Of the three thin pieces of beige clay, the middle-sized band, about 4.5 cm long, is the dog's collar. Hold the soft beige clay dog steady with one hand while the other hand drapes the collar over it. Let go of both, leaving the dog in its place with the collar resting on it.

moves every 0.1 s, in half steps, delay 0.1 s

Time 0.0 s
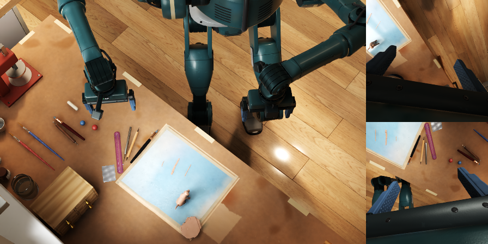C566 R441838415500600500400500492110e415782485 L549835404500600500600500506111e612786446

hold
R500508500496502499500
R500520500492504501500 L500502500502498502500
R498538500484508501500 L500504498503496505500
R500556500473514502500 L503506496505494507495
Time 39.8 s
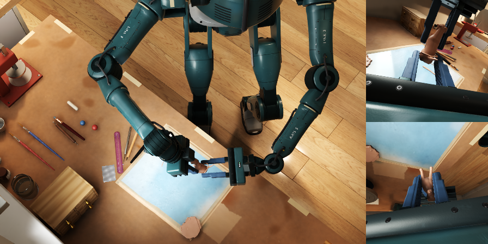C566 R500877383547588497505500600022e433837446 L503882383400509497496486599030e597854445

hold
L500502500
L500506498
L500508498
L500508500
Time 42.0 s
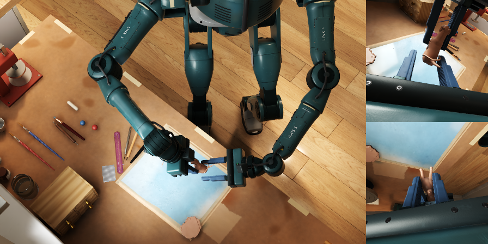C566 R500877383547588497505500600022e433837446 L503881381404528503499487599040e596845440

L500504500498502498500
L500508500495506493500
L500510498495508491500
L500510498495508491500
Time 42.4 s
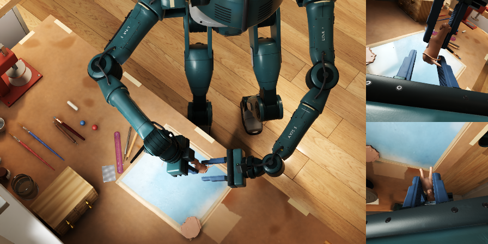C566 R500877383547588497505500600022e433837446 L504882381405531505502489599040e593844440

L500512500
L500512500
L500510500
hold
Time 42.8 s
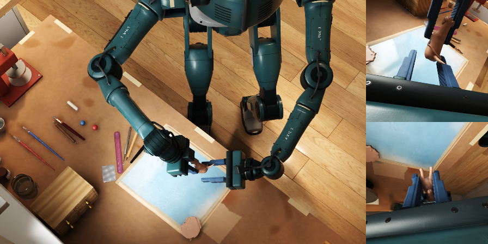C566 R500877383547588497505500600022e433837446 L504885381406534507504491599040e590844440

L500500500
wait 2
L502504500
L504508503
L514510502
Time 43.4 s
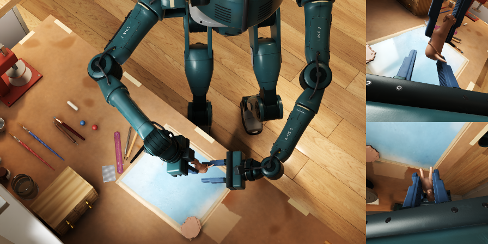C566 R500877383547588497505500600022e433837446 L504886381406534507504491599040e590845440

L530506501
L559498498
L584488498
L594480495
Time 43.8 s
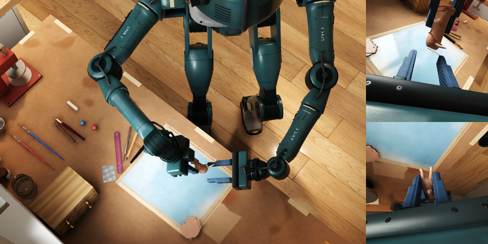C566 R500877383547588497505500600022e433837446 L510886381406534507504491599040e597845440

L590474495
L584472496e562476504
L580472495
L567478497
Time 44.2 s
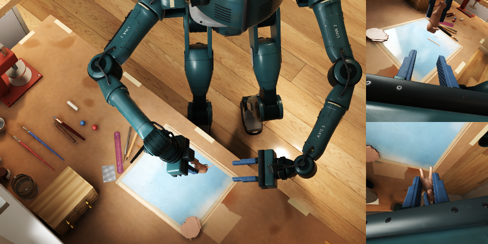C566 R500877383547588497505500600022e433837446 L530881380406534507504491599040e613841442

L551482498
L531488499
hold
L500500500
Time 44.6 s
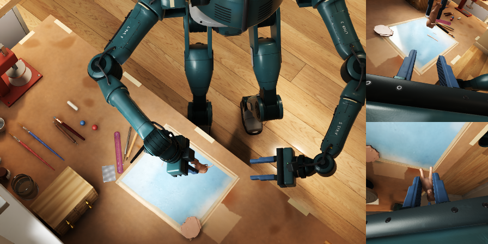C566 R500877383547588497505500600022e433837446 L541878380406534507504491599040e620839443

hold
hold
R500498500500502500500
R498498500500506500500
R494500499500512500500
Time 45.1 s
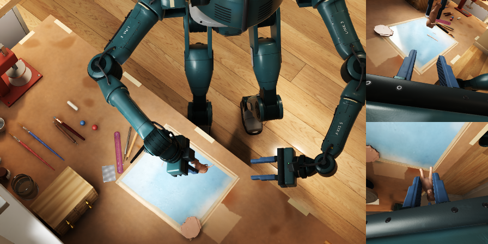C566 R500877383547588496507500600022e433837447 L541878380406534507504491599040e620839443

R494502499500516500500
R492502497500524500500
R491500494500530500500
R489500494500536500500
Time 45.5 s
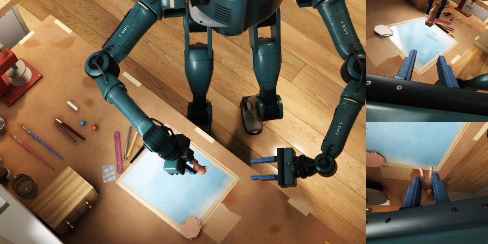C566 R498877382546588490521500598022e431837448 L541878380406534507504491599040e620839443

R489502494500538500500
R489504494500540500500e484492513
R489504494500540500500
R489504492500540500500
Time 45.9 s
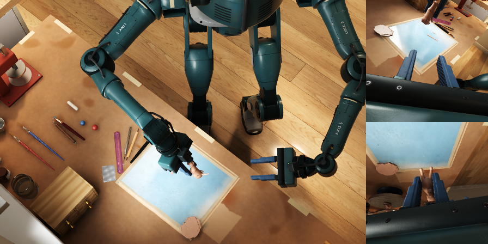C566 R496878381541588478547500588022e427837451 L541877380406534507504491599040e620839443

R491506492500538500500
R493506493500538500500
R493506495500540500500
R493508493500540500500
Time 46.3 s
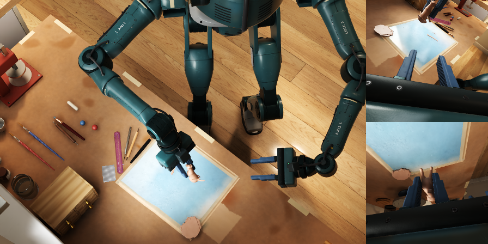C566 R494879379534588467570500571022e426836453 L541878380406534507504491599040e620839443

R493510493500538500500
R495508493500538500500
R493508491500538500500
R495510491500538500500
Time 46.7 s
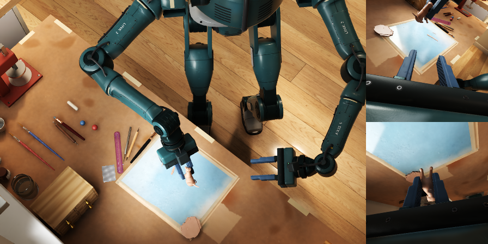C566 R493881378523588459588500548022e426837452 L541878380406534507504491599040e620839443

R497512491500536500500
R497512491498536502500
R495512491498536502500
R495512491500536500500
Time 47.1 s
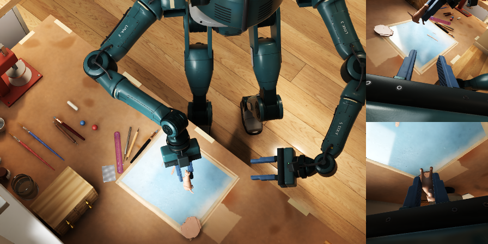C566 R492884375509588454598500520022e430840450 L541878380406534507504491599040e620839443

R495514491500536500500
R498516489500536500500
R498516489500536500500
R498516489500534500500
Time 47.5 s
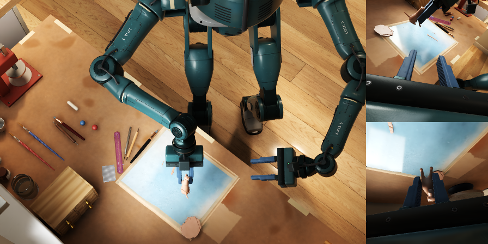C566 R491887373497588453600500493022e435842446 L541878380406534507504491599040e620839443

R498516489500534500500e525504482
R498516489500534500500
R498516489500534500500
R499520492500532500500
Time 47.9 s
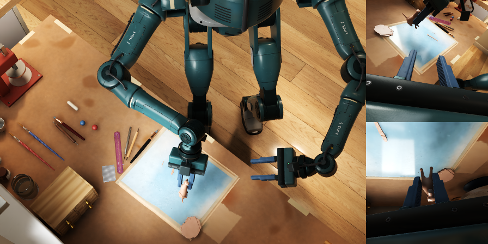C566 R491890371487588455596500472022e439843444 L541878380406534507504491599040e620839443

R499520492500530502500
R497520491500530502500
R498522489498530500500
R499522492498528500500
